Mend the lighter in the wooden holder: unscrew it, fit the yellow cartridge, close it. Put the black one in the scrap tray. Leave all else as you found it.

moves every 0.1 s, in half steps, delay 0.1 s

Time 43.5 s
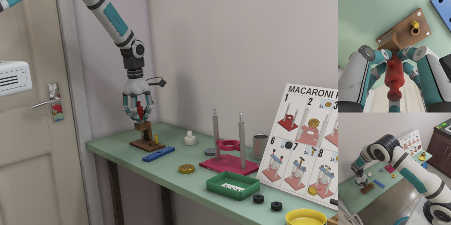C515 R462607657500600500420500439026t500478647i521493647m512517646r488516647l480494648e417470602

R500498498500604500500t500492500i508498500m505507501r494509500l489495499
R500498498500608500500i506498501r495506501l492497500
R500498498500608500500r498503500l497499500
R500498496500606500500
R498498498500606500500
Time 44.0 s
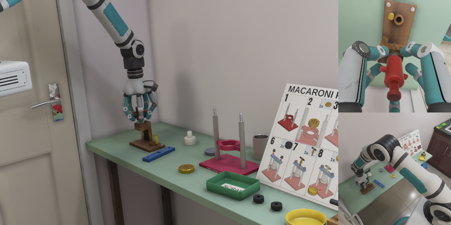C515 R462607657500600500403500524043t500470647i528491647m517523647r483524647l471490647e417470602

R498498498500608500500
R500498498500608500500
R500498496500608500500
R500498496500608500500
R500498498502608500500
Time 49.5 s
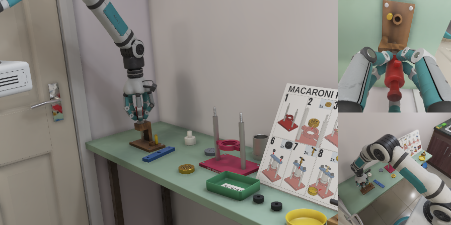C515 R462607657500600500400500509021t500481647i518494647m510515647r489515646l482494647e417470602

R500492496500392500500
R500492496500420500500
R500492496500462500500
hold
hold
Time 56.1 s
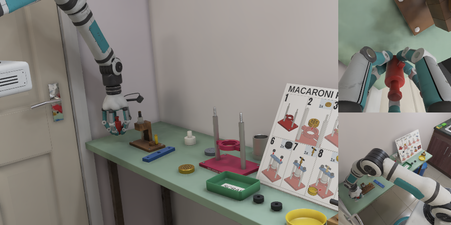C515 R438627669500600499422499438021t500481646i518495647m511515647r488515646l482493646e408485615

R500526496t500510494i483503491m491488492r511488491l510505494
R500514498
R500510498t499511495l510505495
Rm490487492r512487491l512505495
Rt499513494i481504489m489485490r513485489l514505493
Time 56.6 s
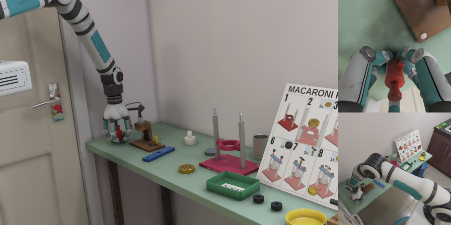C515 R438632669500600500422500438022t500481646i518495647m510515647r488515646l482493646e408488616

Rt499514493i479504488m488484489r514483488l515506492
Rt499515492i478505487m488483488r515483487
Rt500511494i483503491m490487491r511487491l512504494
R498502496t500504498i494501497m497495497r504495497l504501498
R498496496t500499500i501500500m500501500r500501500l499500500
Rm500501500r500501500l499500500
Rt500499500m500501500r500501500
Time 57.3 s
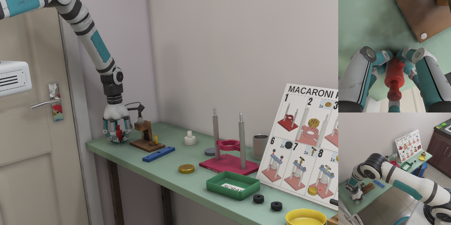C515 R438632669500600500422500438023t500480647i519495647m511516647r487516647l481493647e408488616

Rt500499500i501499500l499500500
R500496498t500497500i502499500m502502500r499502500l497499500
R500494498t500493499i507497499m505506499r496506499l493498499
R500492498t500491499i509496499m507508499r495508499l491498499
R500490498t500489500i511496500m507509500r494510500l489497500
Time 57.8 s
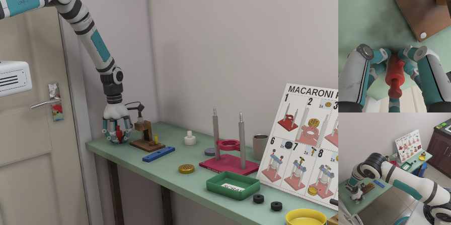C515 R438632669500600500422500438037t500473646i525492646m515521646r484521646l476491646e408487615

R500488498t500489500i511496500m507509500r494510500l489497500
R500482498t500491500i510497500m506508500r494508500l490497500
R500478498t500494500
R500472498
R500466496t500500501i501500500m500501500r500501500l499500500
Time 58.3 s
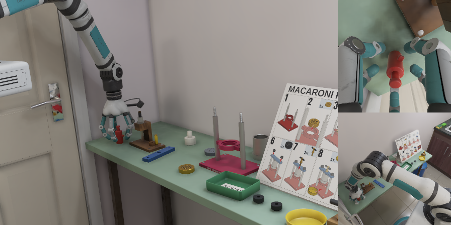C515 R438628669500600500422500438061t500461646i537488646m523531646r477531646l463488646e408484615

R500450498t500501500
R500436496t500501500i499500500m499499500
R500416498500508500500t500504499i496501500m498496500r503497500l504502500
R502400496500520500500t500507500i492502500m496493500r504494500l507503500
R508392492500536500500t500510500i490503500m494491500r506491500l510503500
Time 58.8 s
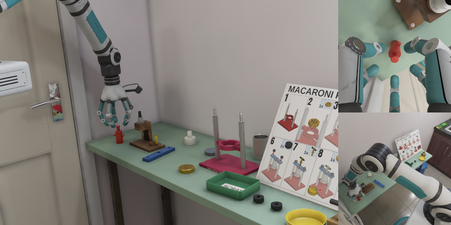C515 R438611669500600500419500441058t500463646i536489646m522530646r478530646l464488646e406473611

R521394487500552500500t500511500i489503500m493491500r506491500l511503500
R545416474500566502500t500511500i489504500m493491500r507491500l511503500
R570442461500572502500t500501499i498501499m498498499r501498499l502501499
R584472456500572500500t500506497i492503496m495493496r505493496l508503496
R582492458500568500500t500502500i498500500m499498500r501499500l501501500
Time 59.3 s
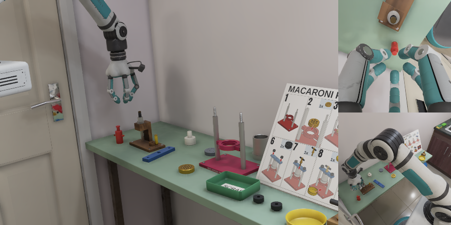C515 R452589662500600501400500499032t500476645i523493645m514519645r486520645l477492645e409457600

R564510465498560500500t500502501m499498501r501499501l502501501
R543514476500548500500t500501502i500500502m500500502r500500502l500500502
R521510487500528500500t500499500m499500500l500500501
Rt500506497i491503496m495493496r505493496l508502496
Rt500501500i499500500m500499500r500499500l501500500
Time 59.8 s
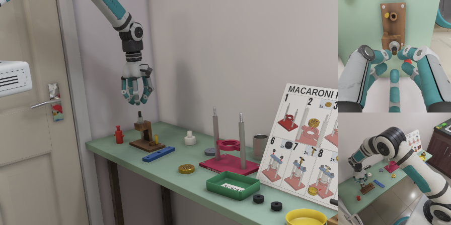C515 R462592656499600500406499534027t500478646i521493646m512517646r487518646l479493646e414460598

Rt500501500i498501499m499499499r501498499l502501499
R500500498t500504498i494502497m496495497r504495497l506502497
R500516498t500510495i486505492m491488492r509488492l514505492
R500534498
R498544498i492503496m495493496r505493496l508502496
